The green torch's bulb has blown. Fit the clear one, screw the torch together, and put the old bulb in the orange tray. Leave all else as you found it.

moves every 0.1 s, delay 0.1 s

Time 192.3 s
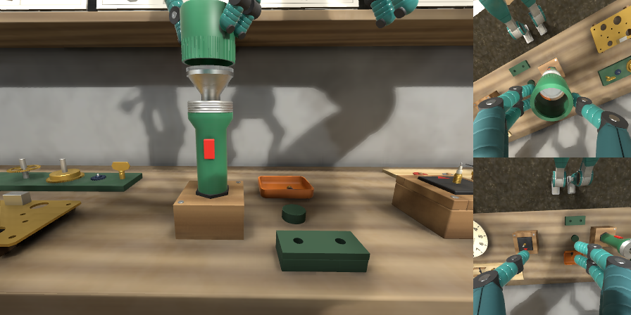C514 R545478304500600500400500500069t500456645i512542646m488543646e614436276 L492478316500600500415500553051t500535645i512467647m488467647e422418289 E500514

L500503499
L500506499
L500508500
L500508500
L500508500
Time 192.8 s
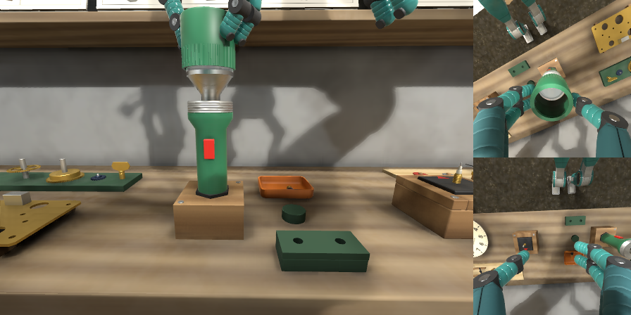C514 R545478304500600500400500500069t500456645i512542646m488543646e613436276 L492480316500600500415500553051t500535645i512467647m488467647e422419289 E500514

L500508500
L500510500
L500513500
L500513500
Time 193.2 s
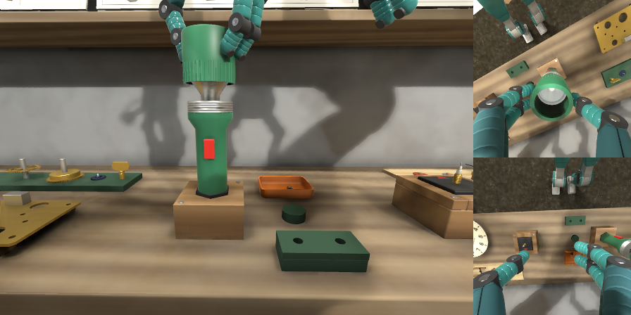C514 R545478304500600500400500500069t500456645i512542646m488543646e613436276 L492484316500600500415500553051t500535645i512467647m488467647e422420290 E500514

L500512500500501500500
L500510500
L500508500
L500504500
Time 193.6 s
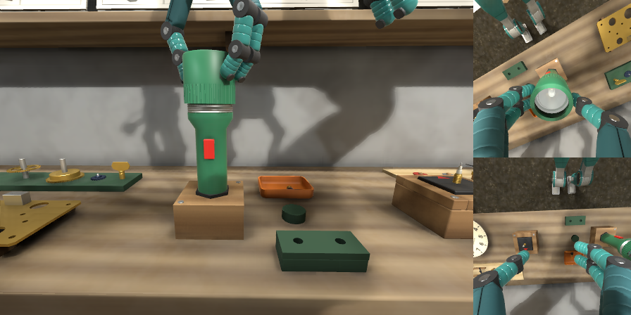C514 R545478304500600500400500500069t500456645i512542646m488543646e613436276 L492489316500600500415500553051t500535645i512467647m488467647e422422292 E500514

hold
hold
L500502501500524501500
L500502501500549501500e499510506
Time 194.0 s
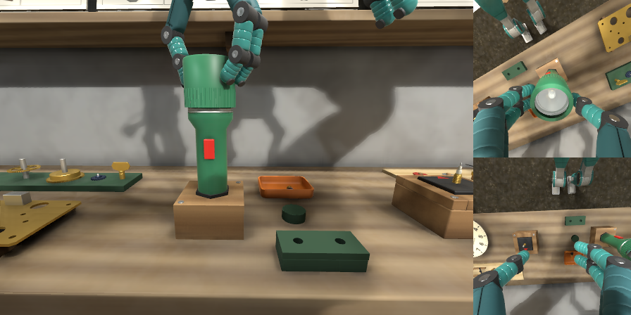C514 R545478304500600500400500500069t500456645i512542646m488543646e613436276 L492490316500600500418500557051t500535645i512467646m488467646e422422292 E500514

L500502501500557500500
L500502501500558500500
L500502501500558500500e499512506
L500502501500559501500
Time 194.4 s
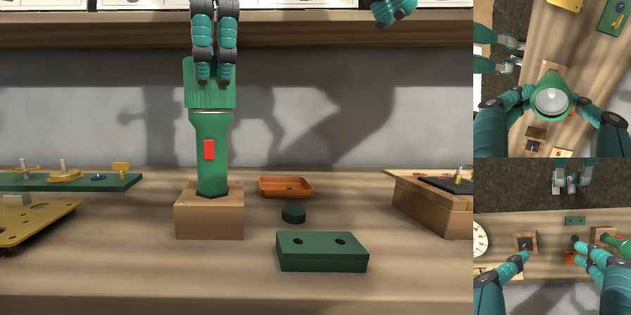C514 R545478304500600500400500500069t500456645i512542646m488543646e613436276 L493490316500600500490500600051t500535645i512467646m488467646e421428295 E500514

L500502501500559501500
L500502501500558500500
L500502501500558500500e499509504
L500502500500559500500
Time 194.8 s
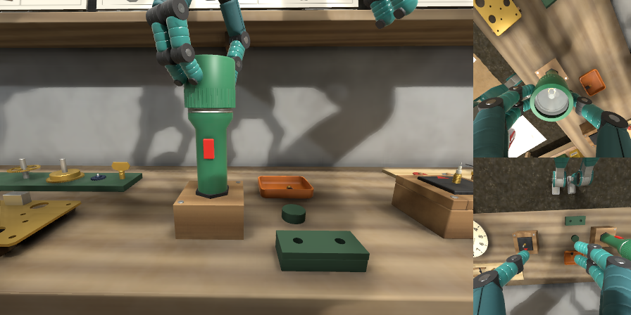C514 R545478304500600500400500500069t500456645i512542646m488543646e613436276 L493490316500600500570500571051t500535645i512467646m488467646e420433297 E500514

L500502500500559500500
L500502501500559500500
L500502500500558500500
L500502500500558500500e499509503
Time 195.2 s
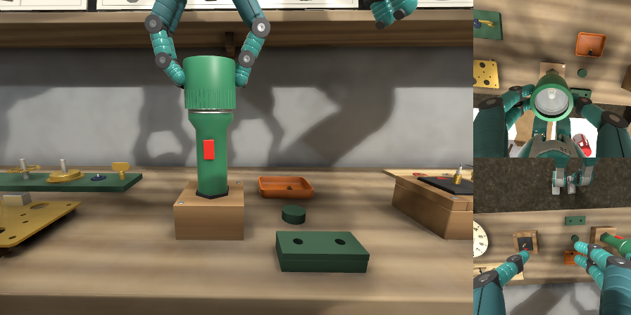C514 R545478304500600500400500500069t500456645i512542646m488543646e613436276 L493490316500600500600500491051t500535645i512467646m488467646e420438299 E500514

L500502500500559500500
L500502500499559500500
L499502501499559500500
L500502501500559500500e501509503
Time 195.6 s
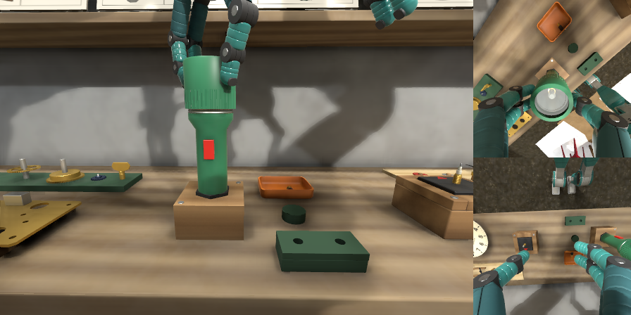C514 R545478304500600500400500500069t500456645i512542646m488543646e613436276 L493490315500600500556500417051t500535645i512467646m488467646e420442301 E500514

L500502500500559500500
L500502500500559500500
L499502501500558500500e501509503
L499502501500555501500
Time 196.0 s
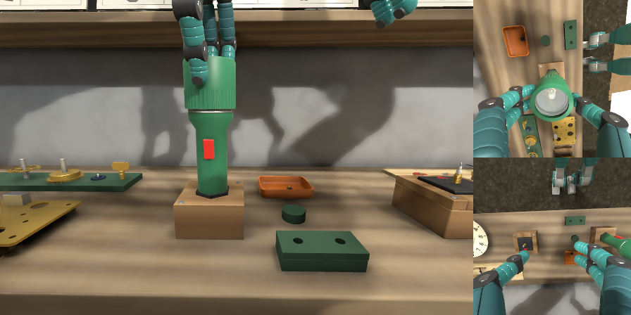C514 R545478304500600500400500500069t500456645i512542646m488543646e613436276 L493490316500600500482500402051t500535645i512467646m488467646e420446302 E500514

L500502500500534501500
L500502500499512500500
hold
hold
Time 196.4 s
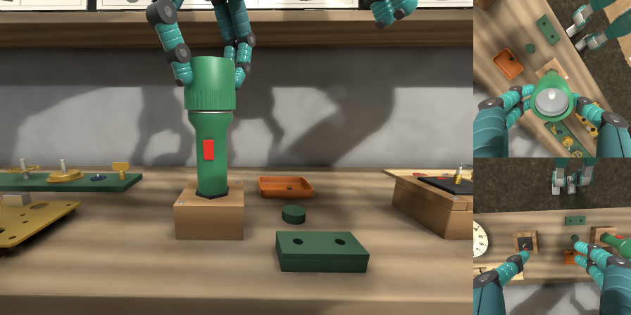C514 R545478304500600500400500500069t500456645i512542646m488543646e613436276 L492491315500600500435500424051t500535645i512467646m488467646e420448302 E500514

Lt500483496i500513498m500513497
L500502501500499501500t500494499i500504499m500505499
L500502501500498501500t500501500i500499500m500499500
L500502500500498500500t500502500i500498500m500498500
L499501500500497500500t500503500i500497500m500497500
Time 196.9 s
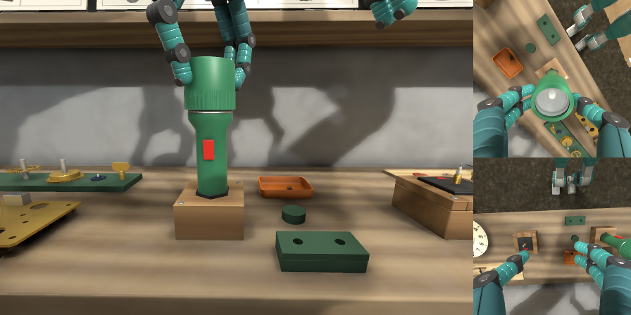C514 R545478304500600500400500500069t500456645i512542646m488543646e613436276 L493491316500600500437500423054t500537645i512466646m488466646e421448303 E500514

L499501500500492500500t500503500i500496500m500496500
L500500500500473500500t500506500i500492500m500493500
L501500500500453500500i500494500e499492498
L501500500500444500500t500503500
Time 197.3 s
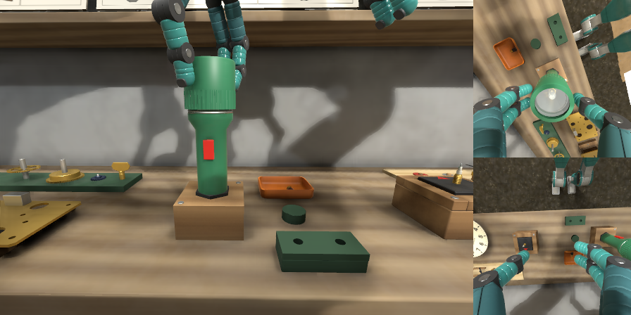C514 R545478304500600500400500500069t500456645i512542646m488543646e613436276 L492491316500600500462500407064t500541645i512460646m488461646e420448302 E500514

L500500500500443500500i500499500
L500500500500443500500e499491497
L500499500501443500500
L501500500501443500500e498489496
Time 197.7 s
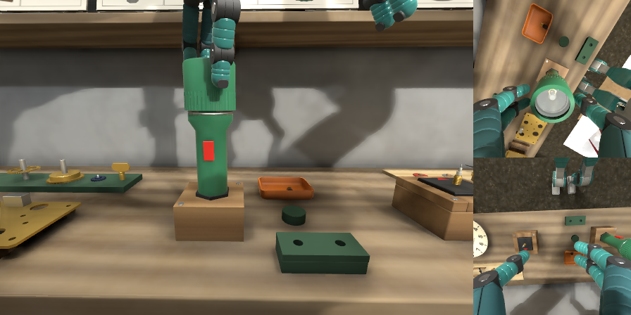C514 R545479304500600500400500500069t500456645i512542646m488543646e613436276 L493491316500600500546500411068t500543645i512458646m488459646e420444301 E500514

L501499500500443500500
L500500501500443500500
L500500501501443500500e500489496
L500500500501443500500
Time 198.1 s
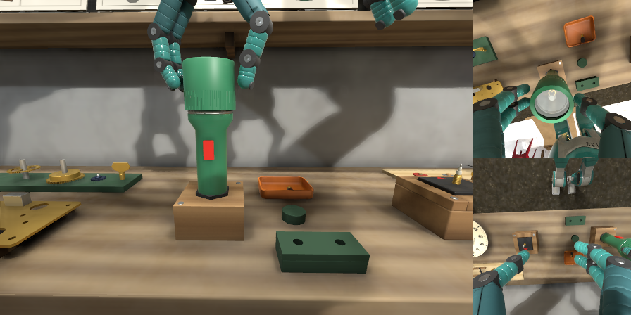C514 R545478304500600500400500500069t500456645i512542646m488543646e613436276 L493491316499600500597500478068t500543645i512458646m488458646e420440300 E500514

L500500500500442500500
L500500501500443500500
L500500501500443500500e500486494
L500500500500442500500
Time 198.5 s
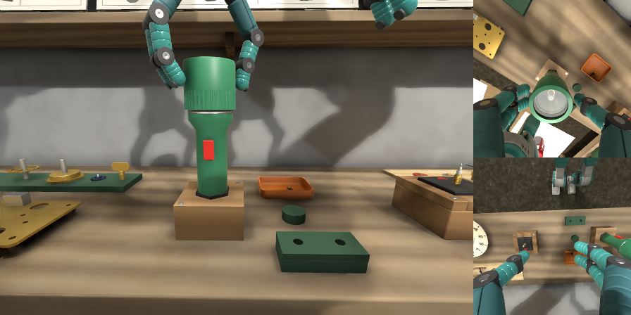C514 R545478304500600500400500500069t500456645i512542646m488543646e613436276 L493491316499600500586501551068t500543645i512458646m488458646e420435298 E500514

L499499500501442500500
L499500500501443500500
L500500500500444500500
L500500500500443500500
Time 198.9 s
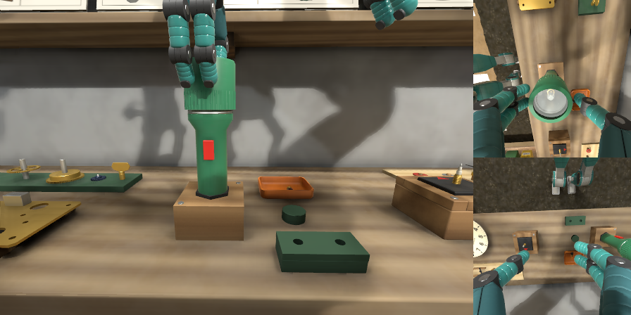C514 R545478304500600500400500500069t500456645i512542646m488543646e613436276 L492491316500600500504500600068t500543645i512458646m488458646e420430296 E500514

L500500500500443500500e502486493
L499500499500443500500
L500500500500447500500
L500500500500467500500
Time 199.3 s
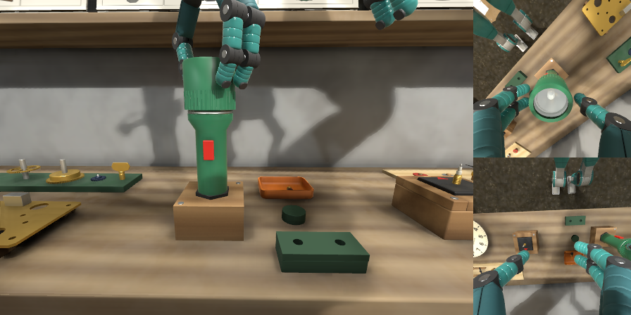C514 R545478304500600500400500500069t500456645i512542646m488543646e613436276 L492491316500600500427500568068t500543645i512458646m488458646e421425293 E500514

hold
hold
hold
Lt500492500i500508500m500509500
Lt500497500i500502500m500502500
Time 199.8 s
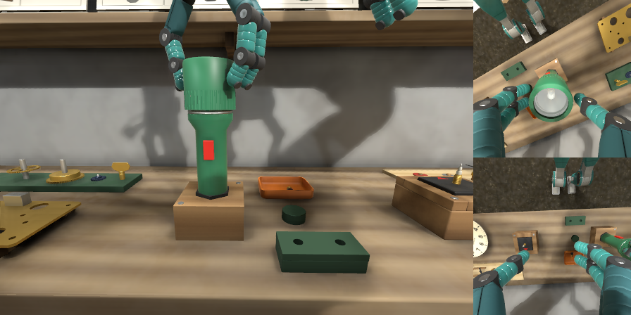C514 R545478304500600500400500500069t500456645i512542646m488543646e613436276 L492491316500600500415500553068t500543645i512458646m488459646e422423292 E500514

Lt500490499i500507500m500507500
Lt500495500i500505500m500505500
Lt500495500
Lt500498500i500502500m500501500
Lt500489498i500507499m500507499
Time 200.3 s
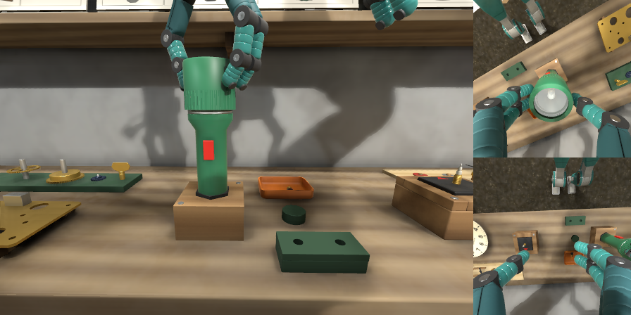C514 R545478304500600500400500500069t500456645i512542646m488543646e613436276 L492491316500600500415500553053t500535645i512464647m488465646e422423292 E500514

Lt500481495i500514497m500514497
Lt500477494i500517497m500517497
hold
L500500500500513500500t500478494i500518497m500518497
L500500500500536500500
L500500500500552500500e497510505
L500500500500557500500
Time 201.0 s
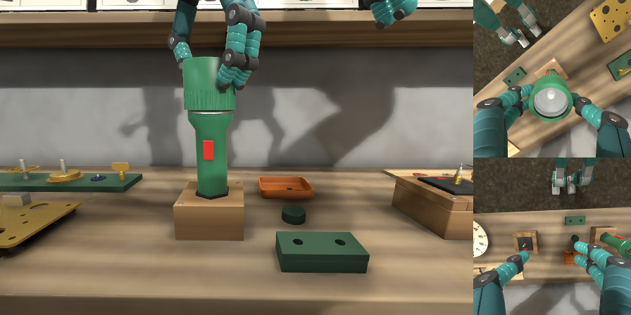C514 R545478304500600500400500500069t500456645i512542646m488543646e613436276 L492491316500600500432500573051t500534645i512465646m488466646e421425293 E500514

L500500500500558500500
L500500500500558500500
L500500500500558500500e499509504
L500500500500558500500
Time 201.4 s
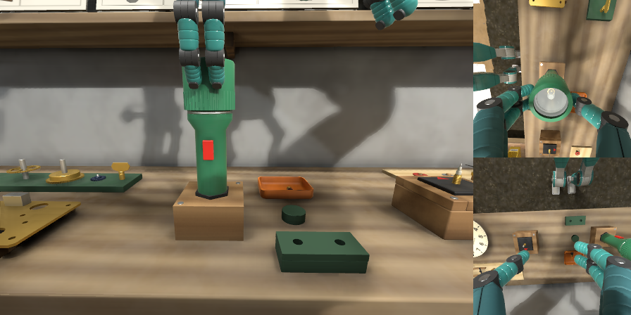C514 R545478304500600500400500500069t500456645i512542646m488543646e613436276 L493491316500600500513500599051t500534645i512465647m488466646e420431296 E500514

L500500500500558500500
L499500500500558500500
L499500501500558500500e499510504
L499500501500558500500
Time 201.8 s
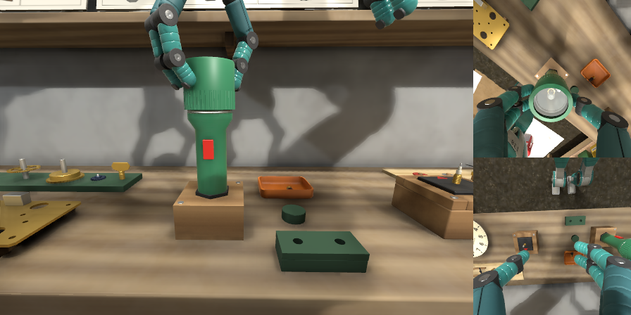C514 R545478304500600500400500500069t500456645i512542646m488543646e613436276 L493491316500600500584500553051t500534645i512465647m488466647e420435298 E500514

L499500500500558500500
L499500501500558500500e500508503
L500500501500558500500
L500500501500558500500
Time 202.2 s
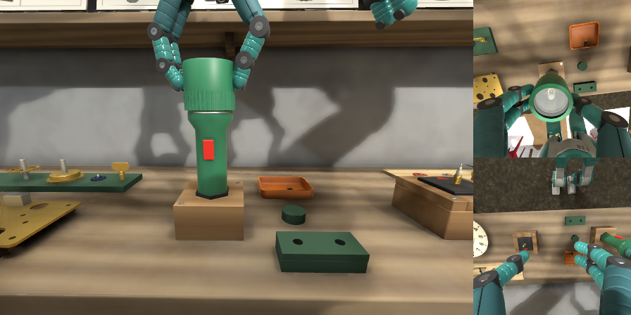C514 R545478304500600500400500500069t500456645i512542646m488543646e613436276 L493491315500600500595500468051t500534645i512465647m488466647e420440300 E500514

L499500501500558500500
L499500501500558500500e500507502
Re500497498 L500500501500558500500
L500500500500558500500
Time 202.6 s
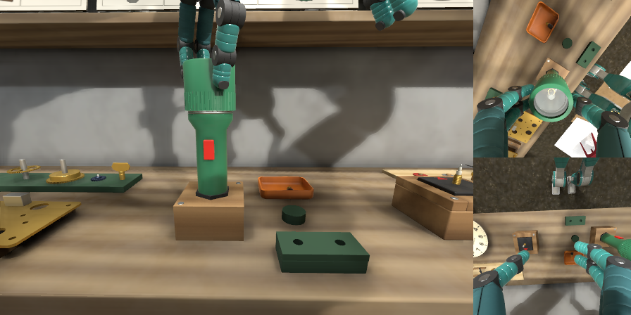C514 R545478304500600500400500500069t500456645i512542646m488543646e613436276 L492491315500600500536500407051t500534645i512465647m488466647e420444301 E500514

L500500500500558500500
L500500500500558500500
L500500501500545500500
L500500500500522500500
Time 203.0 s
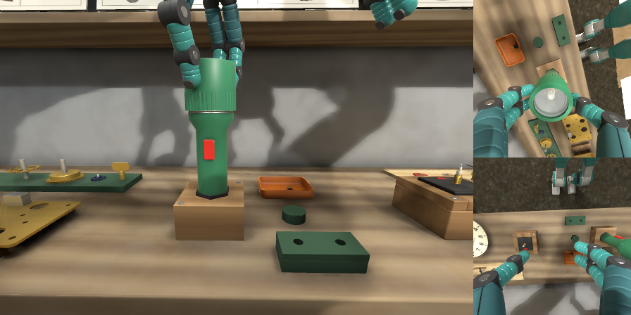C514 R545478304500600500400500500069t500456645i512542646m488543646e613435276 L492491315500600500451500413051t500534645i512465647m488466647e420448302 E500514

hold
hold
Lt500483496i500514497m500513497
L500500500500499500500t500494499i500505499m500505499
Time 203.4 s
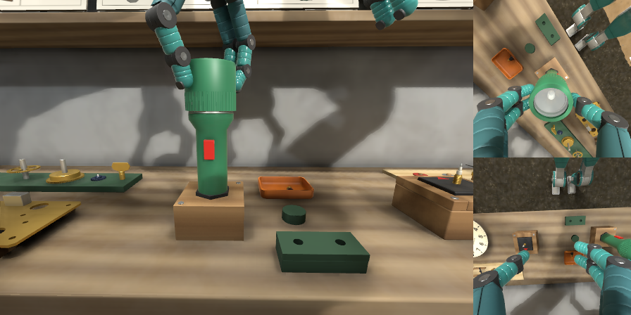C514 R545478304500600500400500500069t500456645i512542646m488543646e613435276 L492491315500600500435500424051t500534645i512465647m488466647e420449302 E500514

L500500500500498500500t500501500i500499500m500499500
L500500500500498500500t500502500i500498500m500498500
L500500500500497500500t500503500i500497500m500497500
L500500501500492500500t500503500i500496500m500496500
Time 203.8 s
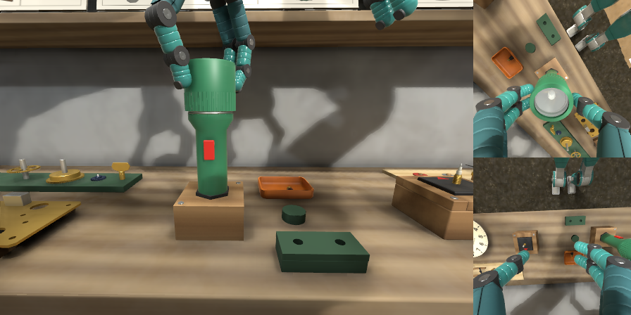C514 R545478304500600500400500500069t500456645i512542646m488543646e613435276 L492491315500600500437500422056t500537645i512463647m488464647e420449302 E500514

L501500500500473500500t500507500i500494500m500494500e500494499
L501500500500453500500t500507500i500496500
L500500500500445500500t500505500
L500500500500443500500t500501500e498491497
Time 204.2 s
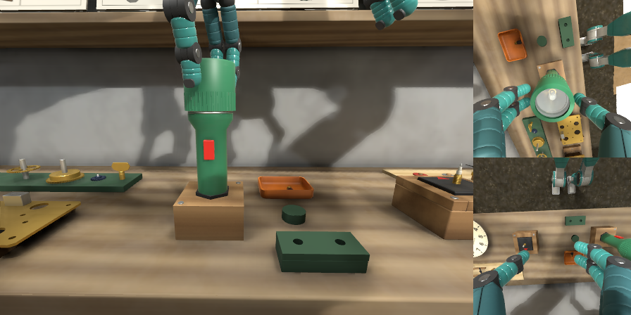C514 R545478304500600500400500500069t500456645i512542646m488543646e613435276 L493491316500600500482500402067t500543645i512459647m488459647e420447302 E500514

L500500500500442500500
L501500500500443500500
L501500500500443500500e500488496
L500500500501443500500
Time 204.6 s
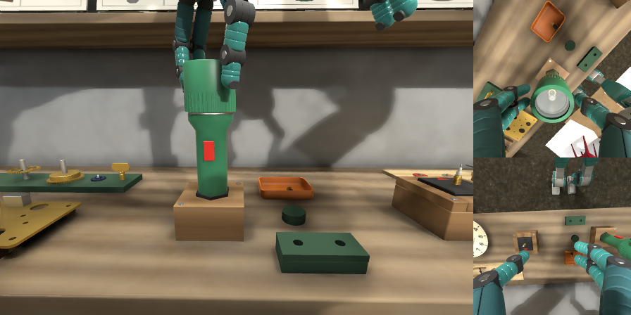C514 R545479304500600500400500500069t500456645i512542646m488543646e613435276 L493492316500600500555500417068t500544645i512458647m488458647e420444301 E500514

L500499500501443500500
L500499501500443500500
L500500501500442500500
L500500501500443500500e500487495
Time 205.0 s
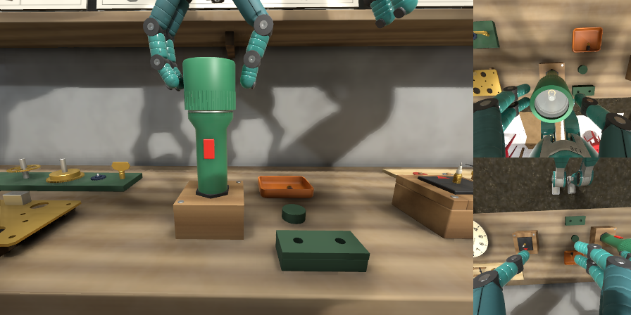C514 R545478304500600500400500500069t500456645i512542646m488543646e613435276 L493491316500600500599500488068t500544645i512458647m488458647e420439299 E500514

L500500500500443500500
L500500500500443500500
L499501500500443500500
L500500500501443500500
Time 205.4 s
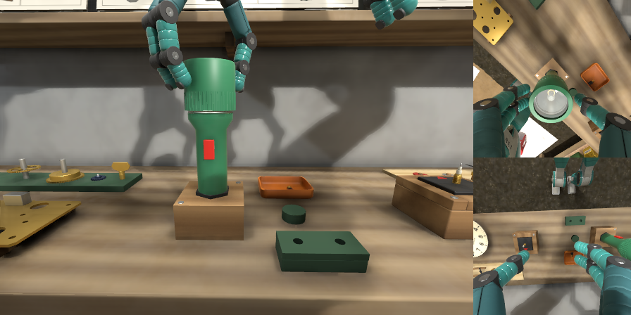C514 R545478304500600500400500500069t500456645i512542646m488543646e613435276 L493491316500600500565500576068t500544645i512458647m488458647e420434298 E500514

L500500500500443500500e502486494
L500499500500443500500
L499499500500442500500
L499500500500443500500
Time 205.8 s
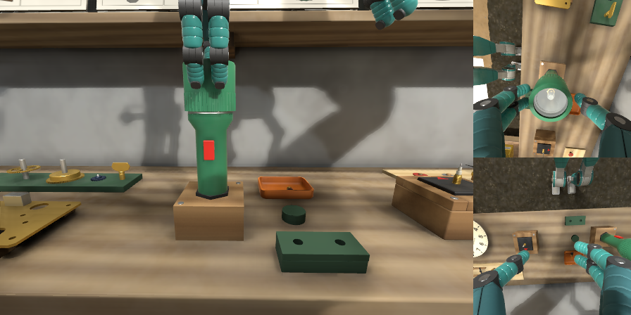C514 R545478304500600500400500500069t500456645i512542646m488543646e613435276 L493491316500600500483500599068t500544645i512458647m488458647e421429295 E500514

L499500500500443500500
L500500500500447500500
L500500500500467500500
L500500500500489500500
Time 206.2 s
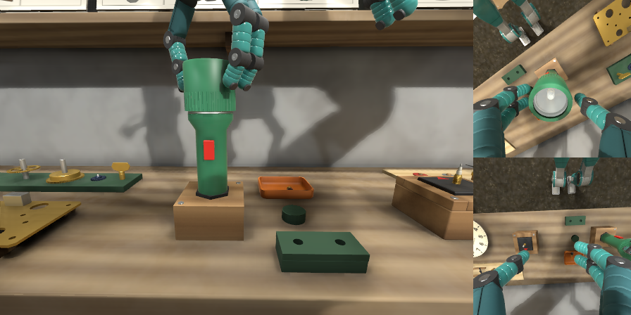C514 R545478304500600500400500500069t500456645i512542646m488543646e613435276 L492491316500600500418500557068t500544645i512458647m488458647e421425293 E500514

hold
L500500500500500500500
hold
Lt500496500i500504500m500504500
Lt500488500i500511500m500511500
Lt500494500i500504500m500504500
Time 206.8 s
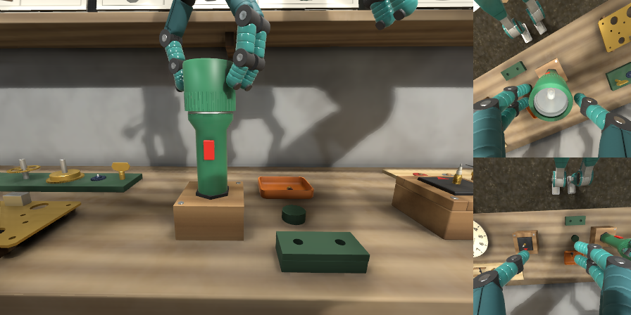C514 R545478304500600500400500500069t500456645i512542646m488543646e613435276 L492491316500600500415500553065t500542645i512460647m488460647e421424293 E500514

Lt500498500i500502500m500502500
Lt500497500i500503500m500503500
Lt500488498i500510499m500510499
Lt500479495i500516497m500516497
Lt500478494i500518496m500518496
